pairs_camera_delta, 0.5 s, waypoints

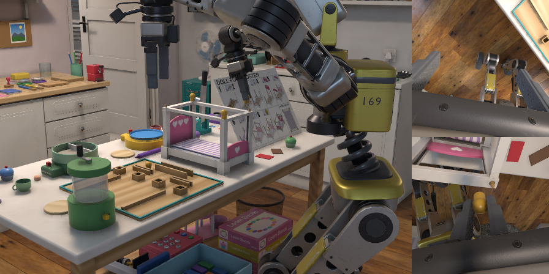R 136 -138 1717, 27 95 17, 30 -25 92, 20. L -103 -128 1113, 0 96 27, 11 -27 96, 110. Base. Camera 580, 0 -96 -27

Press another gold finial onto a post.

R: position x=+12 y=+8 z=+22 rotation rx=+0.3 ry=+0.0 rz=-0.8 grip=-20 | L: position x=+0 y=+0 z=+1 rotation rx=+0.0 ry=+0.0 rz=+0.0 | base forward=+0 left=+0 turn_left=+0.0
